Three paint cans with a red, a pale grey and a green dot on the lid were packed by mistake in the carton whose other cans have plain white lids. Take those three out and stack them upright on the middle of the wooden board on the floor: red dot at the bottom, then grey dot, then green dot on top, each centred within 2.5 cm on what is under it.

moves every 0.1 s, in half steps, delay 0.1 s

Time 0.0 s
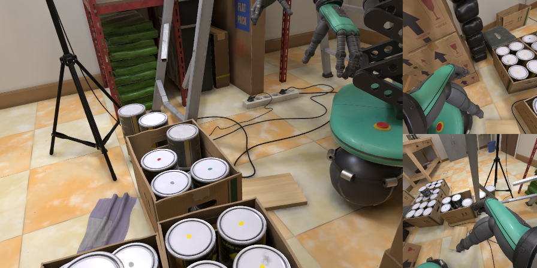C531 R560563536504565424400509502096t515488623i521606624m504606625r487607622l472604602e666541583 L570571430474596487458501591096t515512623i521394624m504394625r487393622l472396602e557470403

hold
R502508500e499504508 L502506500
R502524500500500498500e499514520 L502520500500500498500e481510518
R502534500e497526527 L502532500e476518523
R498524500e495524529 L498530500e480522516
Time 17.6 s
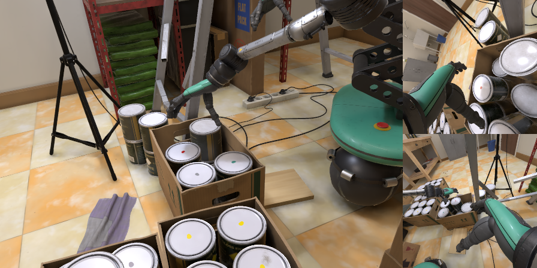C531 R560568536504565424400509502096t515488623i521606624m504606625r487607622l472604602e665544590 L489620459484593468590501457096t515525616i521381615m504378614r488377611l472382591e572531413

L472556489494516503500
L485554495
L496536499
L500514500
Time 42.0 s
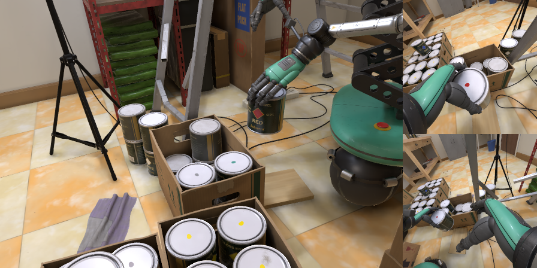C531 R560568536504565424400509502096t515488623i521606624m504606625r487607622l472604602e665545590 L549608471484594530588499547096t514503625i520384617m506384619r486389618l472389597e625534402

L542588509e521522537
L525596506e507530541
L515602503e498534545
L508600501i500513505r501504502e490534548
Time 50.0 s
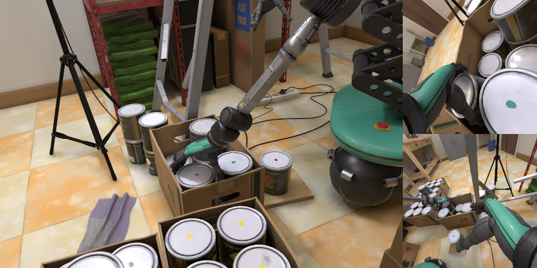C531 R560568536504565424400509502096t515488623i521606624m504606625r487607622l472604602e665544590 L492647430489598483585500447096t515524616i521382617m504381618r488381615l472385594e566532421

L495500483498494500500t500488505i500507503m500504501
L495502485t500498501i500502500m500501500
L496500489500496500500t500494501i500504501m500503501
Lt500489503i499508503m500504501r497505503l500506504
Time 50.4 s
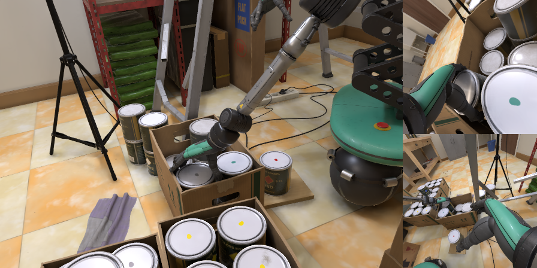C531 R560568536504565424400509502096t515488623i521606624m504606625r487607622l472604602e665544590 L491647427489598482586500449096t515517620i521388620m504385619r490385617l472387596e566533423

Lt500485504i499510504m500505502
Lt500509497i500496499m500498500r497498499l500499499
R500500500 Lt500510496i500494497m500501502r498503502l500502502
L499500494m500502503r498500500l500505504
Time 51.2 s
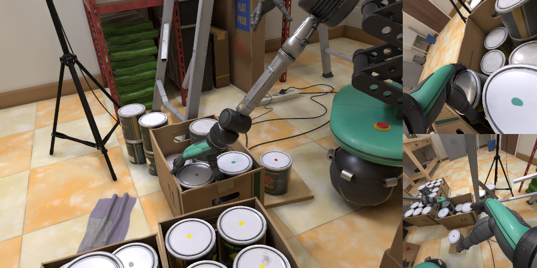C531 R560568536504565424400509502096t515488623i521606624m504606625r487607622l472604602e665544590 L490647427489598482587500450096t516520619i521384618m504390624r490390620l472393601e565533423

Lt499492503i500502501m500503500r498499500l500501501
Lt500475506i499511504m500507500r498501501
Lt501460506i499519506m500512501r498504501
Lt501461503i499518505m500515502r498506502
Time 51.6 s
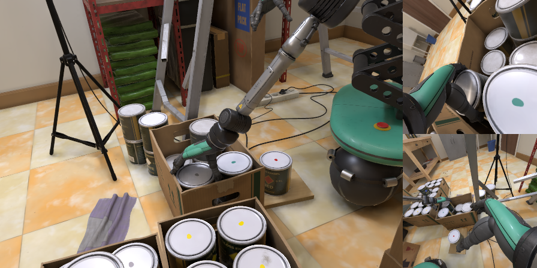C531 R560568536504565424400509502096t515488623i521606624m504606625r487607622l472604602e665544590 L490647427489598482586501450096t515514621i521387619m504392624r490391620l472394601e565533423

Lt500465502m500518502r498508502l500503502
hold
hold
L501502496l500503502
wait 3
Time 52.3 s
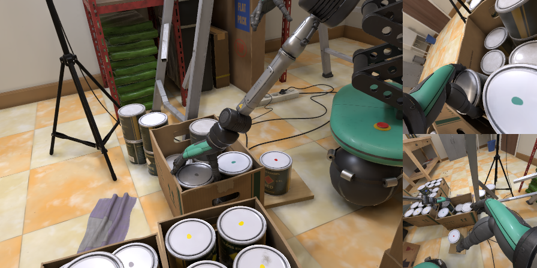C531 R560568536504565424400509502096t515488623i521606624m504606625r487607622l472604602e665544590 L491647427489598481586500450096t516509623i521391620m504391624r489391620l472394601e565533423

Lt498466501r500507502
hold
hold
hold
Lt495468500i499516504m501521502r501509502
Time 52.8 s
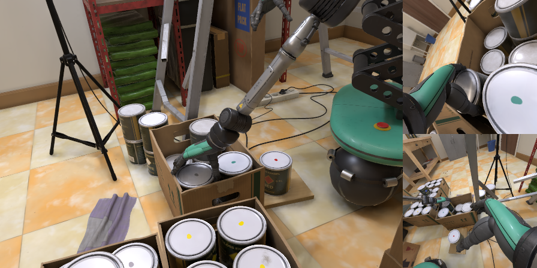C531 R560568536504565424400509502096t515488623i521606624m504606625r487607622l472604602e665544590 L491647426489598481587500450096t518508623i521390620m504389624r489390620l472394601e566532423

hold
Lt493468500
hold
hold
L500498498t491469500r502508502l500504502
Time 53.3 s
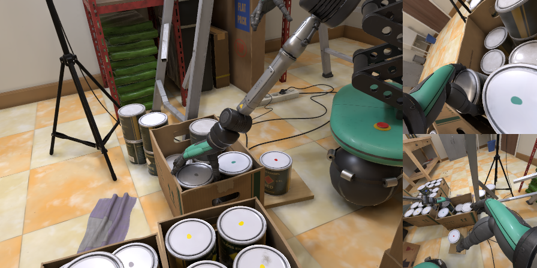C531 R560568536504565424400509502096t515488623i521606624m504606625r487607622l472604602e665544590 L491647426489598481587500450096t518507624i521390620m504389624r489390619l472394601e566533423

L500494500
L499490506
L498488513
L495488519t492470500m501522502r502510503
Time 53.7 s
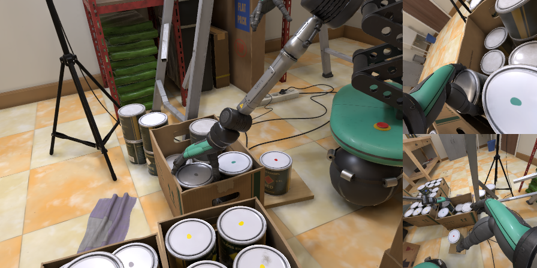C531 R560568536504565424400509502096t515488623i521606624m504606625r487607622l472604602e665545590 L491647427490598481587500451096t516507624i522390620m504389624r489389619l472396602e566532421

L492488524
L491488528500496500500m501523502r503512503l500498499
L490490532500488500500
L490486536500480502500
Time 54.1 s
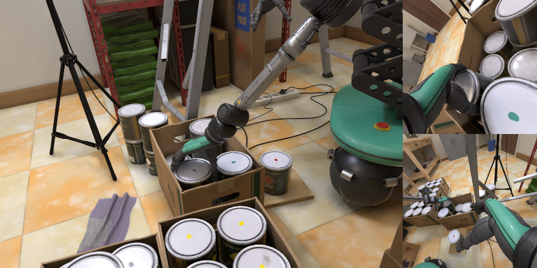C531 R560568536504565424400509502096t515488623i521606624m504606625r487607622l472604602e665544590 L490646432491598481588499453096t514507624i522390620m504389624r489388619l472396602e566532421

L490486536500474502500
L492488534498470502500
L494492536498468502500t497472500i497515504r503514504
L497494537500466502500
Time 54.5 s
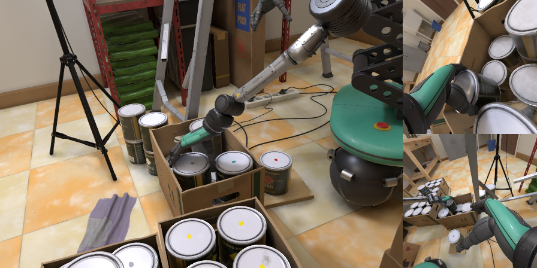C531 R560568536504565424400509502096t515488623i521606624m504606625r487607622l472604602e665544590 L488645440495598480595499470096t511506623i522391620m505388624r489387618l472396602e572538424

L496494535500466502500
L499498531498470500500t499473501m500524502r503516504
L496498525498474502500
L495500519498482502500
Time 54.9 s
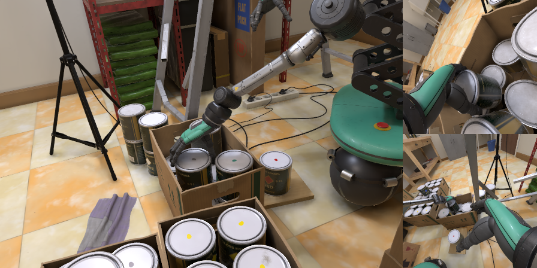C531 R560568536504565424400509502096t515488623i521606624m504606625r487607622l472604602e665544590 L488646446499598479600499493096t515507624i522391620m504389624r489389619l472396602e574543433

L497500515498488502500
L499498508498494500500
hold
hold
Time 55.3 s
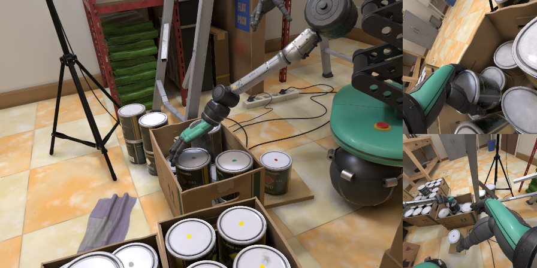C531 R560568536504565424400509502096t515488623i521606624m504606625r487607622l472604602e665544590 L488647449500598479600500501096t516507624i522391620m504389624r489389619l472396602e573544439

L500502500t496479502i498511503m500518502r503510503
Lt499493501i499504501m500506501r501504501
Lt501500500i500499500m500499500r500499500
Lt500501500i500498499m500498499r500499499l500498499
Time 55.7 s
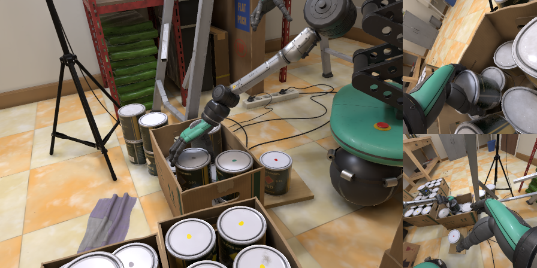C531 R560568536504565424400509502096t515488623i521606624m504606625r487607622l472604602e665544590 L488647449500598479600500500096t516508623i521390620m504389624r489388619l472396602e573544439

Lt500501500i500498499m500498499r501498499l500497498
Lt500501500i500498498m500498498r501498498l500497498
Lt500504499i500493495m500496496r500495497l500496497
Lt500513494i500485490m500492493r499490492l500492494
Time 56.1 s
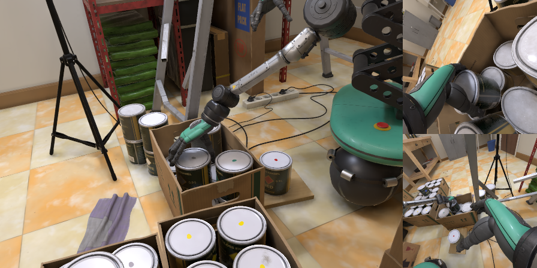C531 R560568536504565424400509502096t515488623i521606624m504606625r487607622l472604602e665544590 L487647449500598479600500500096t516511623i522388618m503386623r489385617l472394601e573544439

Lt500518490i500486491m501494495r499492494l499489491
Lt499511493m501498498r499496497l499492493
Lt499503497i500498499l499497497
Li499502502l500499499
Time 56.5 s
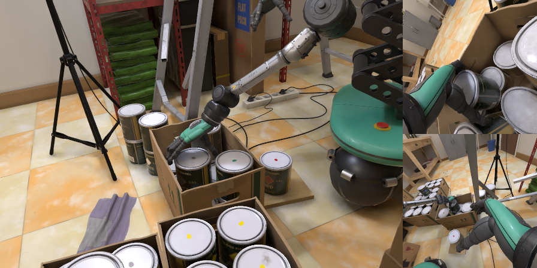C531 R560568536504565424400509502096t515488623i521606624m504606625r487607622l472604602e665544590 L488647449500598479600500500096t517525616i522373609m504380617r488379612l472385594e573544440

L500498498502498500500t497501499i499503503
L499498496506496501500i500504503r499498499
L499498496509492503500i500502502r499501501
L501500494513484506500t499501500i500505504
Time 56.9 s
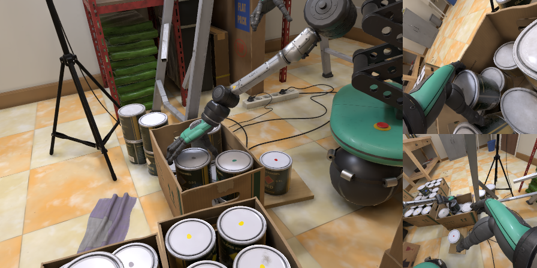C531 R560568536504565424400509502096t515488623i521606624m504606625r487607622l472604602e665544590 L487647449500598481600500502096t516525615i521376612m504381617r489379612l472386595e573544439

L501500494519478507500
L499500494524476508500t500498501i500501500m500501500
L497498494526476508500t501500500i500502501m499500500
L501498492526474508500i500501501
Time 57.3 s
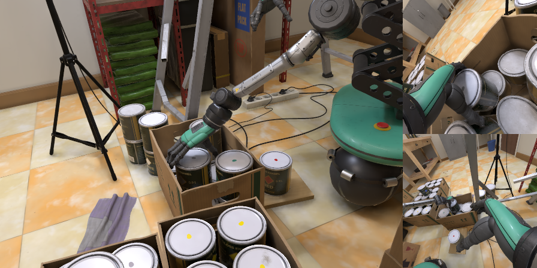C531 R560568536504565424400509502096t515488623i521606624m504606625r487607622l472604602e665544590 L487647448497600495598504518096t515524616i521380615m505382618r488380613l472385595e575545438

L499498492526472508500m499497499
L499500492526472508500t500501500
L499500492526474508500t499501499m499495498l499498498
L501500492524474508500m498494497
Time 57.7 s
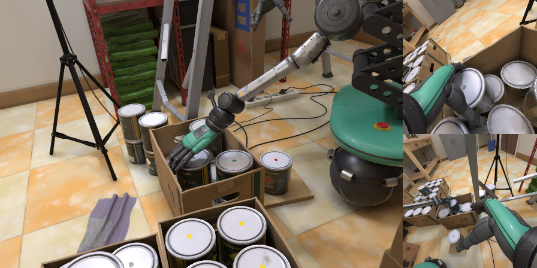C531 R560568536504565424400509502096t515488623i521606624m504606625r487607622l472604602e665544590 L487647447491599513593504538096t515525616i521381616m505384619r487380613l472385594e578546438

L501500494522476508500t500502499i500499499m498493496r500498499l499497497
L501500494521478506500m498493496
L499500496519482505500r500499499
L500500498511488502500m499494498
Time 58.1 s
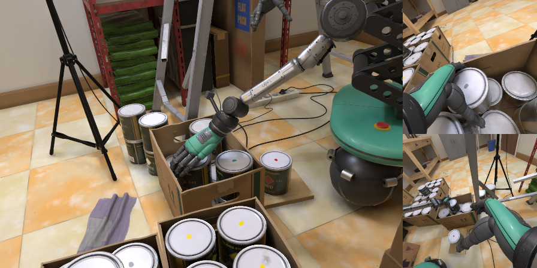C531 R560568536504565424400509502096t515488623i521606624m504606625r487607622l472604602e665544590 L487647447482595526585501553096t515527615i521380615m504380616r487379613l472385594e580548438

Lm499495498
L500498500500500500500
hold
Lm500497498
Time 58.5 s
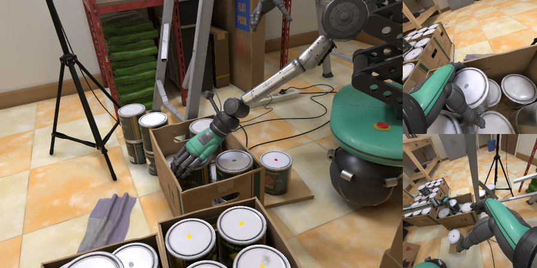C531 R560568536504565424400509502096t515488623i521606624m504606625r487607622l472604602e665544590 L487647447481594529583500556096t515527615i521380615m503378616r487379612l472385594e581548439

Lm501497499
L502498502
L505496503m501498499
Lm501499499
Lm501502500
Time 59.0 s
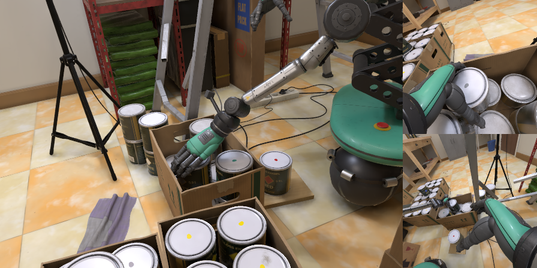C531 R560568536504565424400509502096t515488623i521606624m504606625r487607622l472604602e665544590 L488647447481594528583500556096t515527615i521380615m504376615r487379612l472384594e582548438

Lm500503501
Lt500495503m500506504r500504503l500505504
hold
Lm500505503r500504503l500505504
Lt500498501m500505503r500504503l499506504
